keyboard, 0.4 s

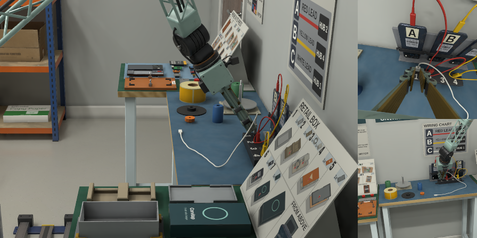R 239 668 1773, 57 82 2, 6 -2 -100, 16. Camera 738, 1 35 94, 100 -2 0

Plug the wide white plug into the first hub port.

> f13 x15
